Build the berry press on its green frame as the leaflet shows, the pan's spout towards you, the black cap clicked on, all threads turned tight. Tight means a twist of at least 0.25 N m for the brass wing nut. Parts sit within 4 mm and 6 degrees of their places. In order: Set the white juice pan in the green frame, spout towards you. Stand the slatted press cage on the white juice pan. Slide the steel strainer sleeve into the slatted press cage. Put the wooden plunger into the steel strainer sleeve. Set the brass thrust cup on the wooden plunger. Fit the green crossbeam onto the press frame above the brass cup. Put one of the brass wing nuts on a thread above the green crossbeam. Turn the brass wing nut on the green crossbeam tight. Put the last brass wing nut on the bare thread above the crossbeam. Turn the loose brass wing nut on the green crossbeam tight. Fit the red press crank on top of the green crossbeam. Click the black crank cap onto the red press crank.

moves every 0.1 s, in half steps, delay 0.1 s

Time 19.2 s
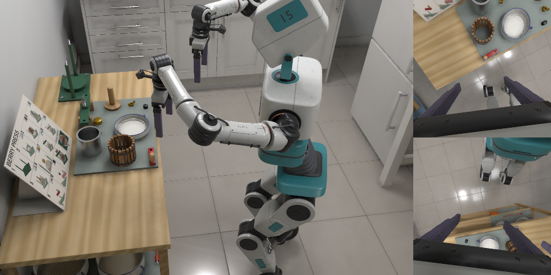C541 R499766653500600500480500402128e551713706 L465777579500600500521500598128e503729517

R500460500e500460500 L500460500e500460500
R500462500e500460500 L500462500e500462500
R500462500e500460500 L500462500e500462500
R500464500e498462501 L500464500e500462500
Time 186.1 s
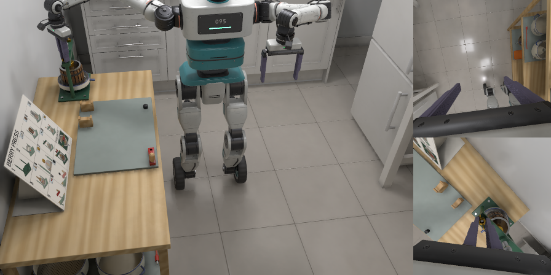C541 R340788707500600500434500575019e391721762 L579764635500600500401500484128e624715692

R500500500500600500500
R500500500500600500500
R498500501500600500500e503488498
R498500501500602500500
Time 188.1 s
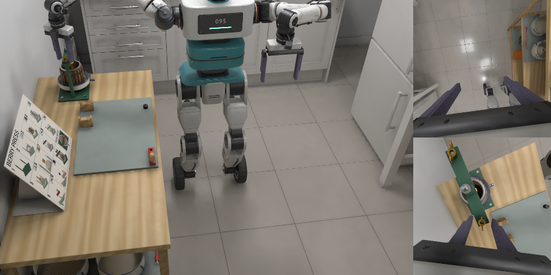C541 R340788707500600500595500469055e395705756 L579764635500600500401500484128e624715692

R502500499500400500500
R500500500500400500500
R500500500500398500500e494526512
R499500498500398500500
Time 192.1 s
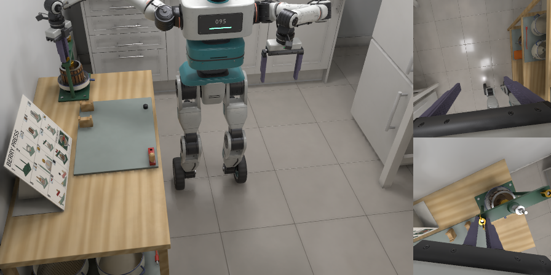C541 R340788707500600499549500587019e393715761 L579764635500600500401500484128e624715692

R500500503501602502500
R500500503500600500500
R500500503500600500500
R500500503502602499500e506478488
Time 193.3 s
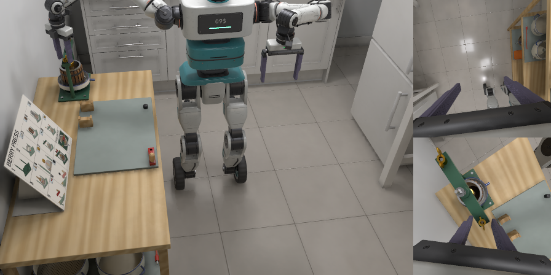C541 R340788707500600500590500456055e396706757 L579764635500600500401500484128e624715692

R500500500500406500500
R500502500502400499500e490528513
R499500498500400500500
R499500498500400500500
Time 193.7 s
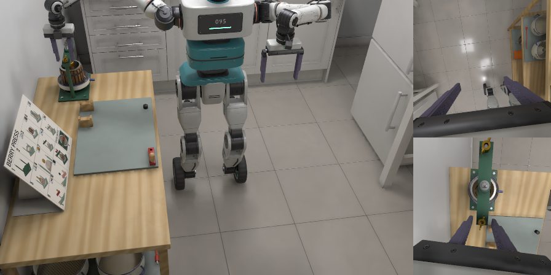C541 R340788707500600500599500515055e394710759 L579764635500600500401500484128e624715692

R503500500500398500500e495524509
R502500499500398500500
R500500500500398500500
R500500500500400500500e496520508
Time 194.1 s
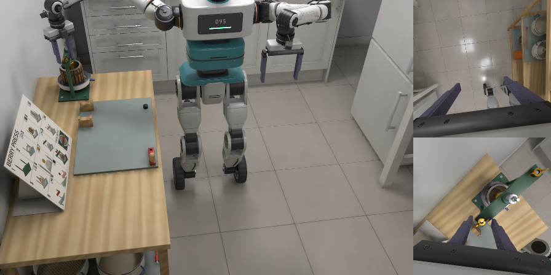C541 R340788707500600500561500579055e393715761 L579764635500600500401500484128e624715692

R500500500500400500500
R500500500500398500500
R500500500500398500500e497518505
R500500500498400501500
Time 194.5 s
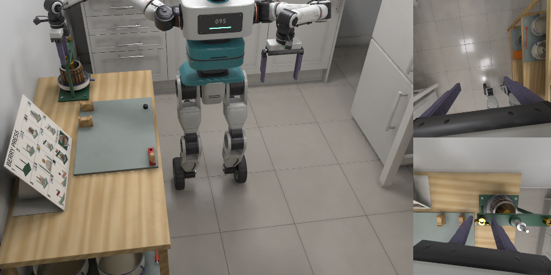C541 R340788707501600500489500599055e392719762 L579764635500600500401500484128e624715692

R500500500500402500500
R498500501500416500500e497516502
R500500500500436500500
R500500500500464500500
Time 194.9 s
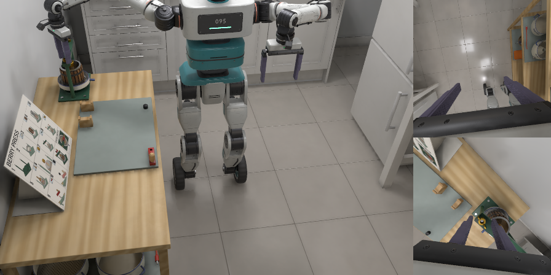C541 R340788707500600500423500564055e391723763 L579764635500600500401500484128e624715692

hold
R500500500500498500500
R500502500500500500460
R500500500500500500460
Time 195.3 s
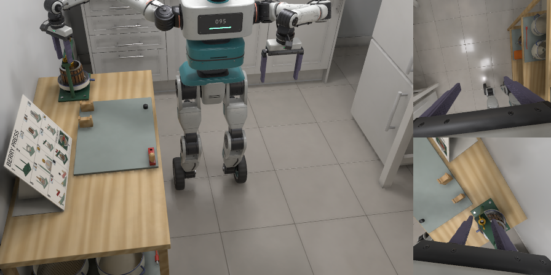C541 R340788707500600500416500555055e391723763 L579764635500600500401500484128e624715692

R500500500500500500460
hold
hold
R500500500500500500468
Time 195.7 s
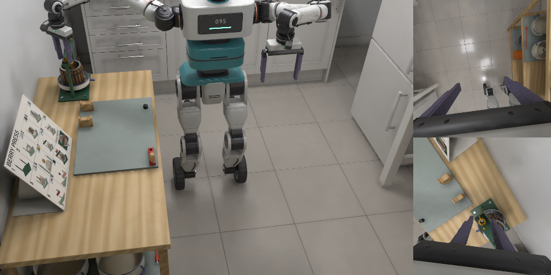C541 R340788707500600500416500555029e391723763 L579764635500600500401500484128e624715692

hold
hold
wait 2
R500500500500526500500
R500500500500556500500
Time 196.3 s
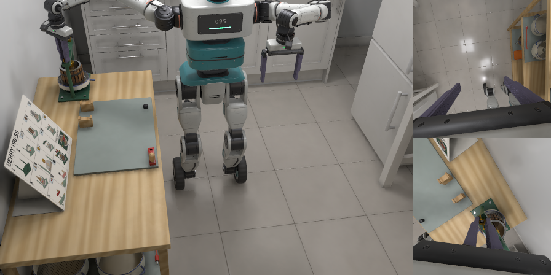C541 R340788707500600500416500555019e391723763 L579764635500600500401500484128e624715692

R500500500500580500500e502492499
R500500500500596500500
R500500500500602500500
R500500500500604500500
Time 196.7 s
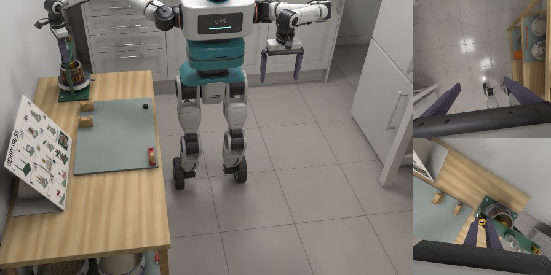C541 R340788707500600500458500591019e392721762 L579764635500600500401500484128e624715692

R498500501500606500500e505482496
R498500501500604500500
R498500501500604500500e503484495
R498500501500604500500
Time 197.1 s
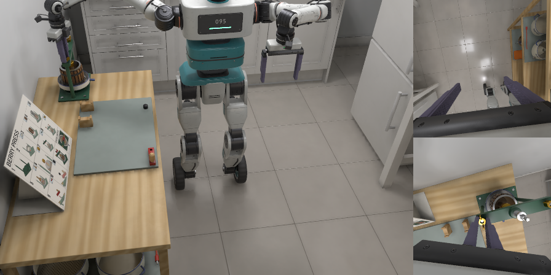C541 R340788707500600499544500590019e393715761 L579764635500600500401500484128e624715692

R500500503500604500500
R500500503502606499500e505478491
R500500503502606499500
R500500503502604499500
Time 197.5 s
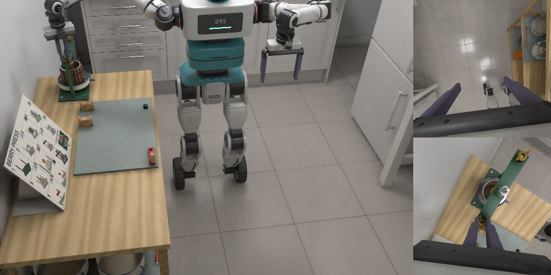C541 R340788707500600499591500541019e394712760 L579764635500600500401500484128e624715692

R500500503502604499500e506478488
R500500503502602499536
R500500503502586499500
R502500503502566499500
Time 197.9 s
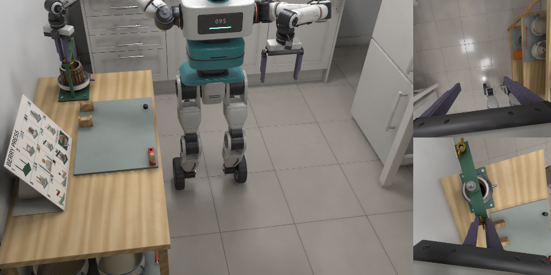C541 R340788707500600500594500465019e395707757 L579764635500600500401500484128e624715692

R502500503500538500500
R500500500500510500500
R499500498500476500500
R499500498500448500500
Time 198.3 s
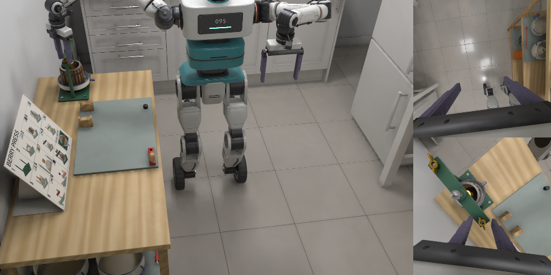C541 R340788707500600500579500438055e396704755 L579764635500600500401500484128e624715692

R500500500500424500500e493522513
R501500502500406500500
R502502499500400500500
R502502499500398500500e493526511
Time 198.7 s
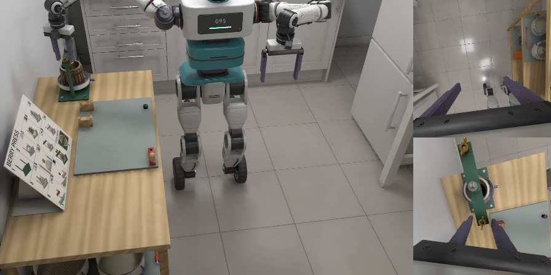C541 R340788707500600500599500487055e395708758 L579764635500600500401500484128e624715692

R500500500500398500500
R498498501501400502500
R500498500501400502500e493524511
R502500499500398500500
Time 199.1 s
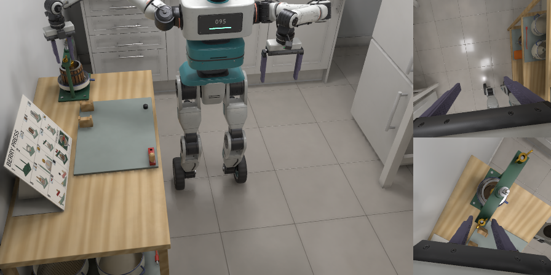C541 R340788707500600500574500567055e393714761 L579764635500600500401500484128e624715692

R500502500500398500500
R500502500500400500500
R500500500500400500500e494522505
R500500500500398500500
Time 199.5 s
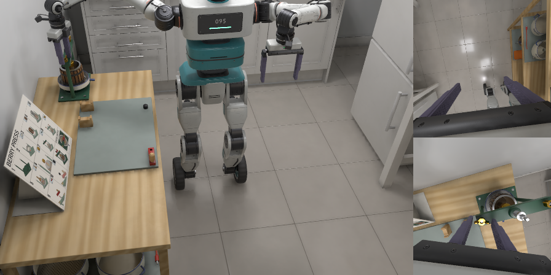C541 R340789707500600500517500599055e392717762 L579764635500600500401500484128e624715692

R500500500500398500500
R500500500500402500500
R500500500500416500500e497516502
R500500500500436500500
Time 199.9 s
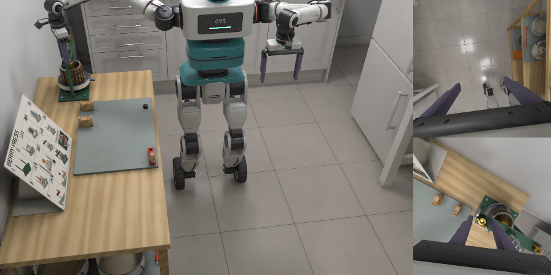C541 R340788707500600500444500583055e391721762 L579764635500600500401500484128e624715692

R500500500500464500500
hold
R500500500500498500500
R500500500500500500460
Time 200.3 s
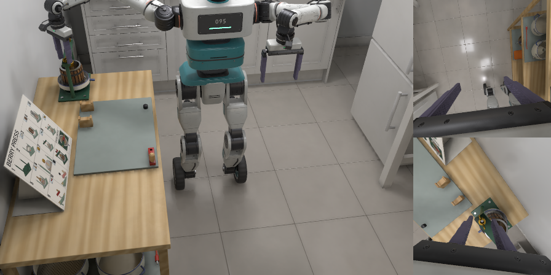C541 R340788707500600500422500562055e391722763 L579764635500600500401500484128e624715692

R500500500500500500460
R500500500500500500460
hold
hold
R500500500500502500468
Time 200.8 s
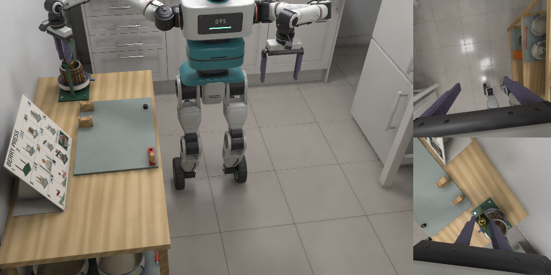C541 R340788707500600500421500562029e391722763 L579764635500600500401500484128e624715692

hold
R500500500500500500500
hold
hold
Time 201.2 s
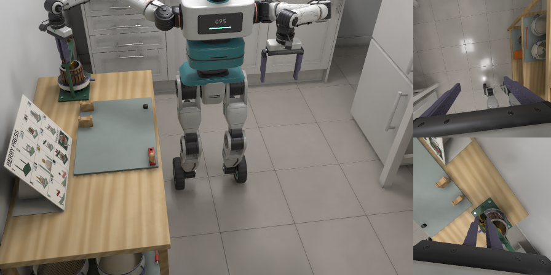C541 R340788707500600500422500562019e391722763 L579764635500600500401500484128e624715692

R499500498500526500500
R499500498500554500500
R499500498500578500500e502492499
R500500500500592500500
